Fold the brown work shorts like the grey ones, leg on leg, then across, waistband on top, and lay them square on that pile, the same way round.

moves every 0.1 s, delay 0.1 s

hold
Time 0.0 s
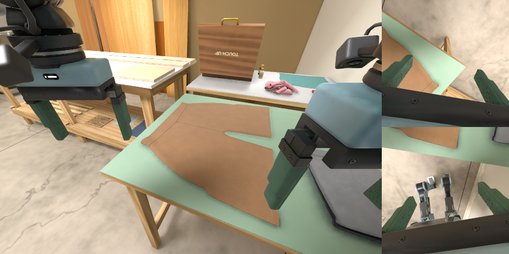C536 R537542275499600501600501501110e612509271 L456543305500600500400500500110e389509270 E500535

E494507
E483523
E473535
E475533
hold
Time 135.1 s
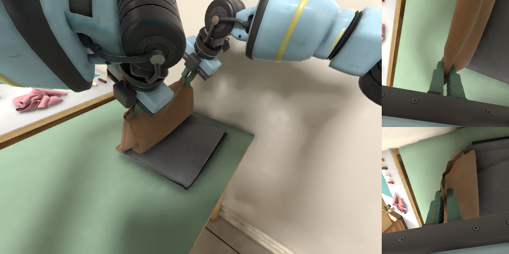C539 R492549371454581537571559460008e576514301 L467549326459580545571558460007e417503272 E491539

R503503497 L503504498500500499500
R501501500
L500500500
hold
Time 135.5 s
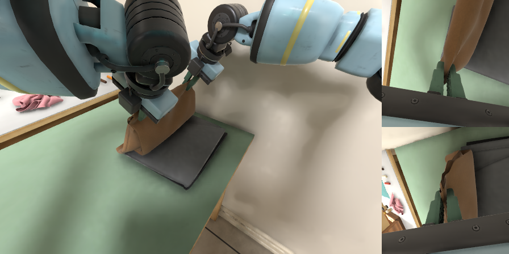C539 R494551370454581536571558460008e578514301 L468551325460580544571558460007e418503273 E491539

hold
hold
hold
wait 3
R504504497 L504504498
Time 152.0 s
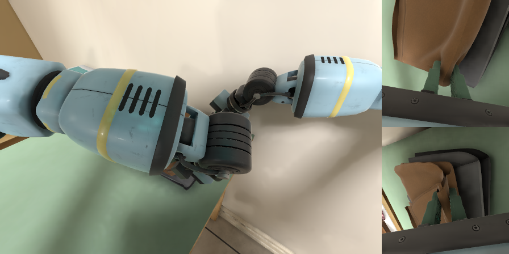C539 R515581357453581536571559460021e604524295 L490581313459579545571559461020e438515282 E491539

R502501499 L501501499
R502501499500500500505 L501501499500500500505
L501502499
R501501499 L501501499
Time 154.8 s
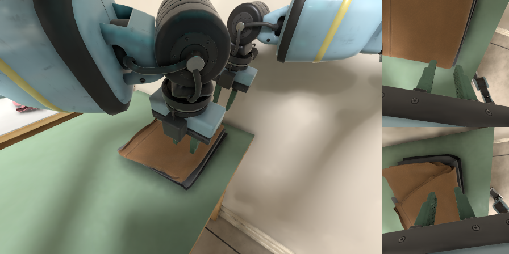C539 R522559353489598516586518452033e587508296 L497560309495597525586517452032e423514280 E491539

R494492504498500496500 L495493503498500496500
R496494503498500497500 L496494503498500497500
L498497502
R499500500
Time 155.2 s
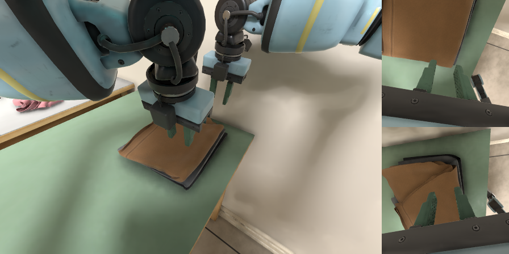C539 R519555355496599512587510451033e579507297 L494556310501598522587510451032e419514279 E491539

hold
hold
R501498499500500500503 L496500502500503501500
R503497498500500500507 L492501503499507501500
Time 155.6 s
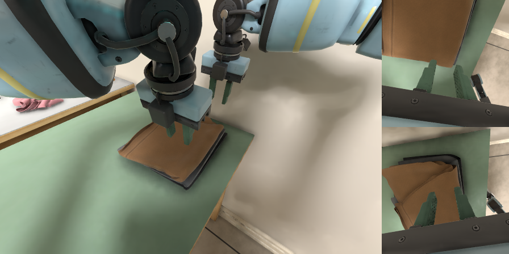C539 R519555355496599512587509451033e579507297 L494556310502598521587509451032e419514279 E491539

R503496498 L490501504499509501500
R503497498500500500505 L489502505499510501500
R503496497 L488502506499511502500
R504496496500500500505 L488502507499512502500
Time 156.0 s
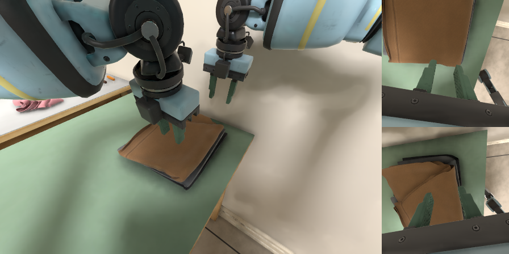C539 R521554354496599512587509451045e580506297 L489556313503598519579510439032e415516278 E491539

R504495496 L487502507498513502500
R505495497500500500506 L487503508498513502497
R505495496e506501499 L487504509499514502500
R505495496500500500506e506503500 L487504509499515503500
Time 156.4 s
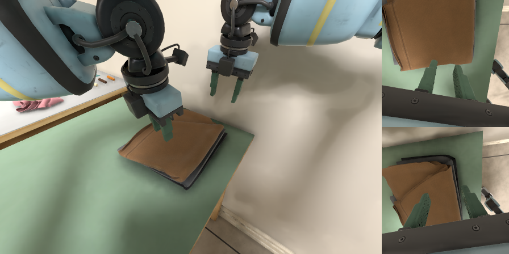C539 R523551352496599512587509451056e583505295 L483557316504599516564510424029e412519278 E491539

R505495496 L486504509498515503500
R505494496500500500506 L487504509498515502500
R505494495 L487505510499516502500
R505494495500500499507e506502499 L487506511499516503500
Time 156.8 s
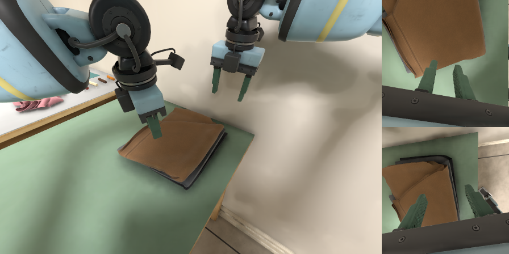C539 R525549350496599512587509452068e586505295 L478559320503599513544510411029e409522278 E491539

R506494496 L488506511498517503500
R506495496500500500506 L489506512498517503500
R505494495 L490507512498516503500
R505494495500500500507 L490507511499516503497
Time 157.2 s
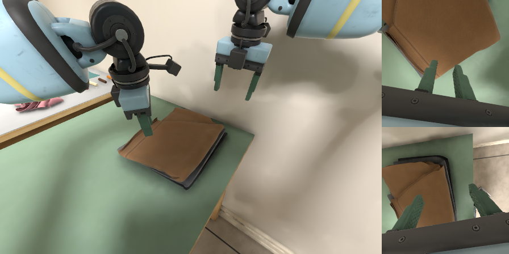C539 R527546348497599512587509451081e588505294 L472562325502600509519509402029e408524278 E491539

R506494496 L490507511499516502497
R505494496500500500505 L491508512498516502500
R505494496 L493508512498516503500
R505495496499500500506 L494508512499515503500
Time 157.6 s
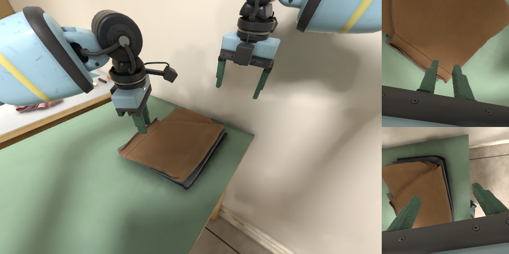C539 R530543346497599513587509452093e591504292 L468565330501600506494506400026e409527279 E491539

R505495496e505502499 L494508511499514502500
R505495496500500500505 L494508511499514502500
R504496497 L495508511499513502500
R504496497500500500504 L497507510499512502500
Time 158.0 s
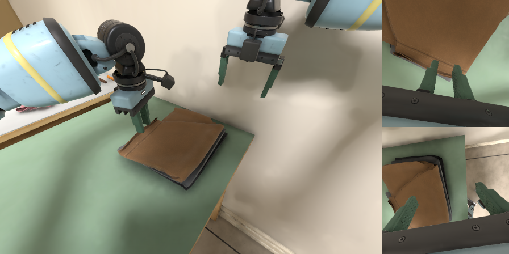C539 R532541344497599512587509451104e593505292 L466569335498600504472504404026e411529280 E491539

R504496497 L497507510499512502500
R504496497500500500503 L497507509499511502500
R503496497 L498506508499509502500
R502497498 L499505507499507501500
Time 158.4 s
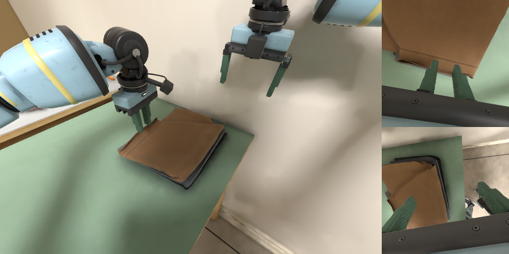C539 R533540343497599512587509451110e595504291 L464572339496600503456501410026e414530282 E491539

R501498499 L499503504500504500500
hold
hold
L500499500500500500500
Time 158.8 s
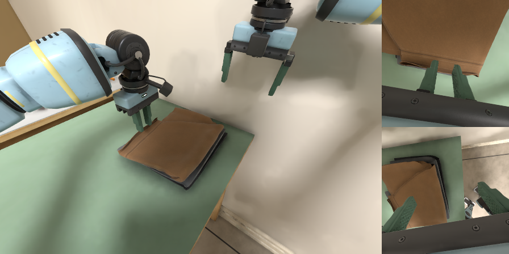C539 R534539343497599512587509451110e595504290 L464573341496600503451500413026e415531282 E491539

hold
L500500500
L500503500
L500506500
L499508500
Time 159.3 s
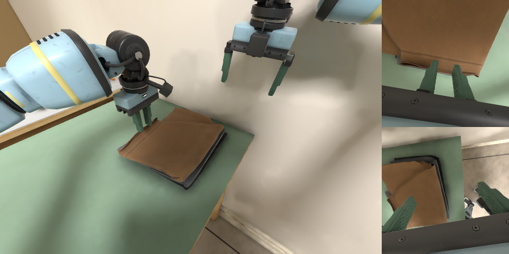C539 R534539343497599512587509451110e595504290 L464573341496600503451500413026e415531282 E491539

L498509501
L498509501
L498509501
L497510502
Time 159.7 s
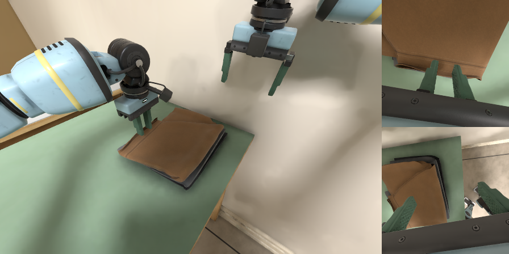C539 R534539343497599512587509451110e595504290 L463577341496600503451500413026e414533282 E491539

L496510503
L495510503
L494510503
L494508503
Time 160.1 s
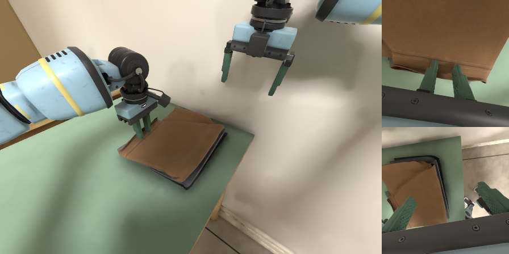C539 R534539343497599512587509451110e595504290 L461582342496600503451500413026e413535282 E491539

L493507504
L492505505
L491503505500500500497
L492503504500500501508
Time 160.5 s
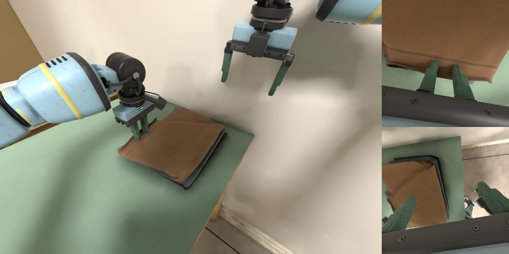C539 R534539343497599512587509451110e595504290 L458584344496600503451500413026e412537282 E491539

L493504504
L494505503
L495504502
L497503502500500500500
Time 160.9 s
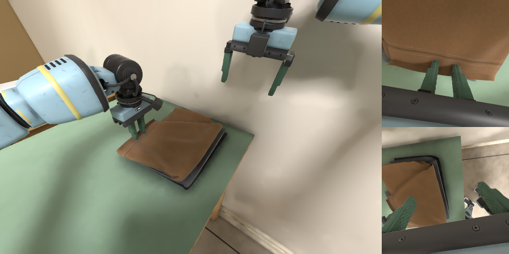C539 R534539343497599512587509451110e595504290 L455586346495600503451500413024e412538282 E491539

hold
hold
hold
L500499500
L500497500
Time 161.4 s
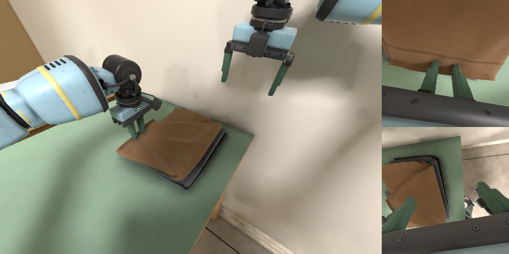C539 R534539343497599512587509451110e595504290 L455586346496600502451500413024e412538282 E491539

L501494500
L501492499
L501491499
L501491500500500500516
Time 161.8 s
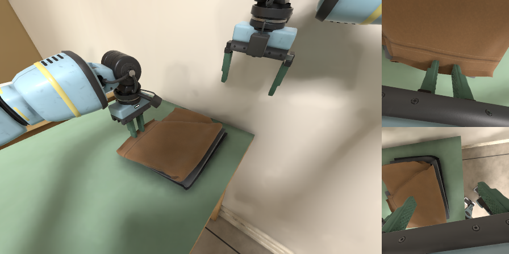C539 R534539343497599512587509451110e595504290 L455583346495600503451500413024e412537282 E491539

L500491501
L500491500500500500529
L499491500
L499492500500500500526
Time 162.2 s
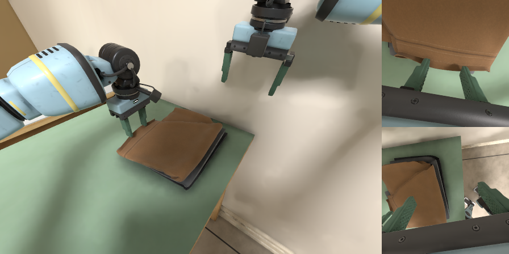C539 R534539343497599512587509451110e595504290 L455580346495600503451500413054e413535282 E491539

L499494501
L499495501
hold
hold
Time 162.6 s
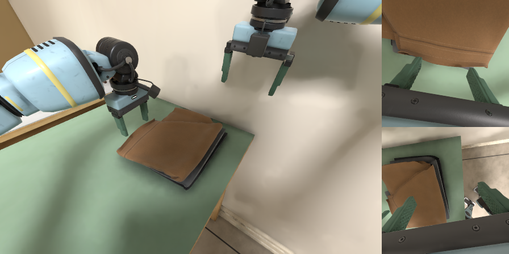C539 R534539343497599512587509451110e595504290 L455577346495600503451500413080e413533282 E491539

hold
L499495499500501500500
L498489497500502500504
L497486495500502500500
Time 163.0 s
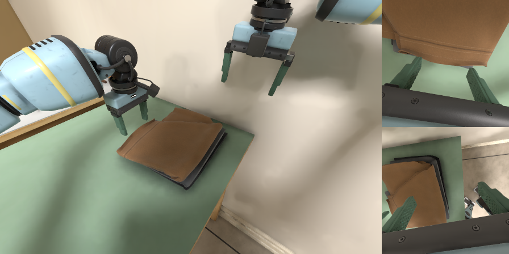C539 R534539343497599512587509451110e595504290 L454575346495600503450500413080e413533282 E491539

L496486493500502500503
L495485491500503500500
L494483490500503500503
L493483488500503500500
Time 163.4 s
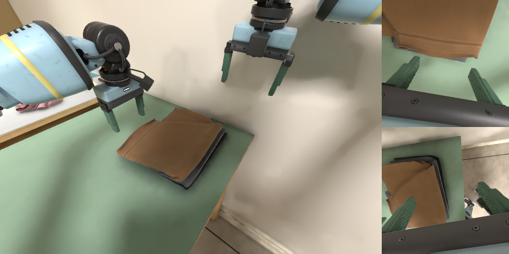C539 R534539343497599512587509451110e595504290 L452568342495600503447500415090e410530280 E491539

L493484485500504500503e486488491
L491483482500504500500e483487489
L490483480499504500504e483484487
L489484478499504500500e481486485
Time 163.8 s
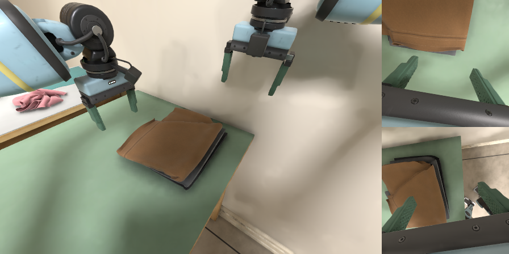C539 R534539343497599512587509451110e595504290 L449562336495600504443500418093e403525276 E491539

L487485476500503500503e479492485
L486486473500503500500e477494483
L486486471500504500503
L486488471499504500500e479492481
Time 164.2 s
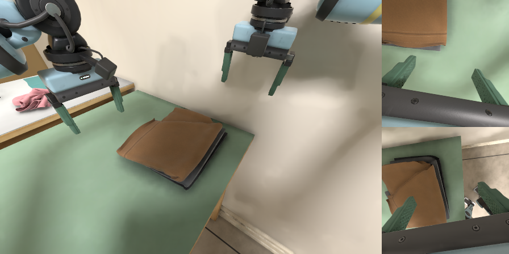C539 R534539343497599512587509451110e595504290 L443554324496600504438500422103e394520269 E491539

L485489470499503500503e479487477
L485490469499503500500e479491477
L486491470500503499500e480496478
L486493471500503499500e481501480
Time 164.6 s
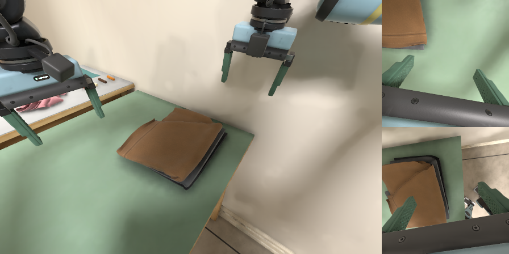C539 R534539343497599512587509451110e595504290 L436550310496600504434500425106e385516259 E491539

L486494472499503500504e483500480
L488495476499502500500e486501483
L490496479499502500500
L494497488
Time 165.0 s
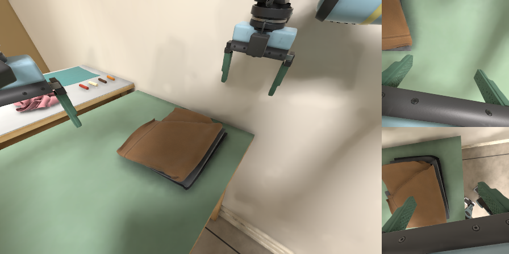C539 R534539343497599512587509451110e595504290 L431547299497600504431500428110e377517250 E491539

hold
hold
L500501500
hold
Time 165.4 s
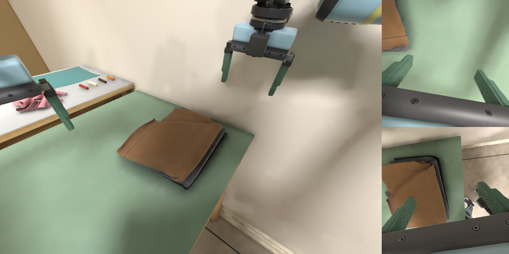C539 R534539343497599512587509451110e595504290 L430546297497600503430500428110e375517248 E491539

L500500500
hold
hold
hold
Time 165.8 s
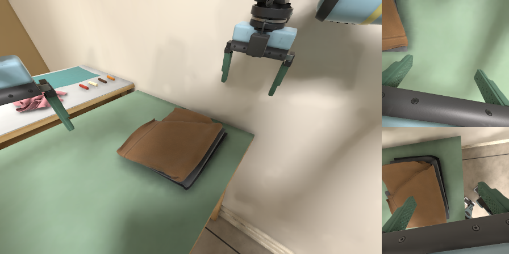C539 R534539343497599512587509451110e595504290 L430547297497600503430500428110e375517248 E491539

hold
hold
hold
hold
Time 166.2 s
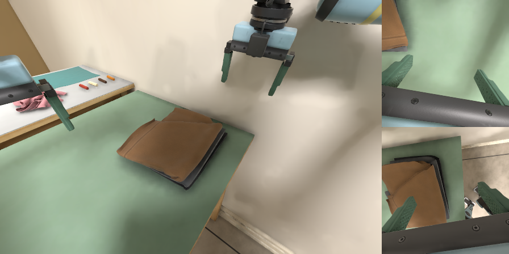C539 R534539343497599512587509451110e595504290 L430546297497600503430500428110e375517248 E491539

done
